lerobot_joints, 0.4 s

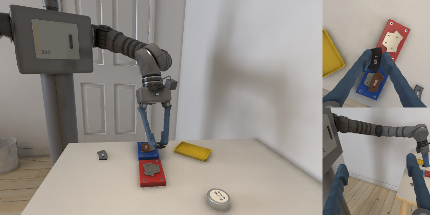R joints 3 35 29 127 -85 111 -83, 324 -230 327, 2 100 -7, 99 -1 10, 124. L joints 71 28 -74 78 -146 91 8, 696 149 73, 34 -7 -94, -21 -98 0, 20. Camera 1104 -162 328, -76 59 -28, 60 80 5
{"right_j1.pos": 3.3, "right_j2.pos": 35.1, "right_j3.pos": 29.4, "right_j4.pos": 126.9, "right_j5.pos": -84.9, "right_j6.pos": 110.6, "right_j7.pos": -82.5, "right_grip.pos": 100, "left_j1.pos": 71.4, "left_j2.pos": 28.5, "left_j3.pos": -73.8, "left_j4.pos": 78.1, "left_j5.pos": -146.3, "left_j6.pos": 91.4, "left_j7.pos": 8.5, "left_grip.pos": 16}

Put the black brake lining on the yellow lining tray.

{"right_j1.pos": 3.3, "right_j2.pos": 35.1, "right_j3.pos": 29.3, "right_j4.pos": 126.9, "right_j5.pos": -84.9, "right_j6.pos": 110.6, "right_j7.pos": -82.5, "right_grip.pos": 100, "left_j1.pos": 74.1, "left_j2.pos": 32.0, "left_j3.pos": -76.8, "left_j4.pos": 72.8, "left_j5.pos": -145.8, "left_j6.pos": 94.1, "left_j7.pos": 19.7, "left_grip.pos": 12}
